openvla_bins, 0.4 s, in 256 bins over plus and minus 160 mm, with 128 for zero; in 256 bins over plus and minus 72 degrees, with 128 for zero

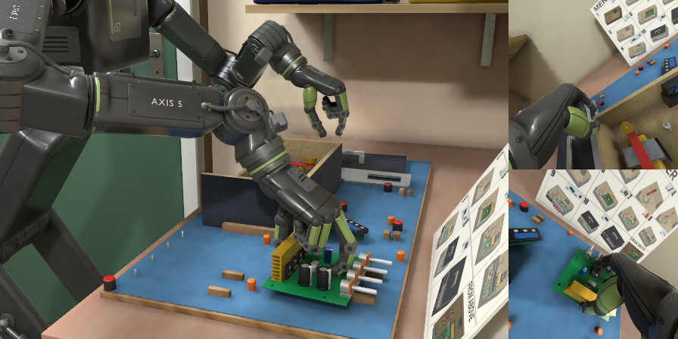R 79 125 784, -2 95 30, 92 13 -38, 67, tips 15 6 124, 24 88 125, 6 87 125, -10 41 59, -21 40 54. L 154 -80 1135, 18 96 22, -93 9 36, 8, tips 15 -31 124, 16 -64 125, 6 -44 74, -10 -40 66, -21 -39 60. Base. Camera 390, -1 -96 -29

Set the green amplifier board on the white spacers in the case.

128 118 125 128 128 128 138 128 128 128 128 128 128 128 128 128 127 129 126 127 130 125 128 128 128 128 128 128 21 128 128 128 128 128 128 128 128 128 128 128 128 128 128 128 128 128 128
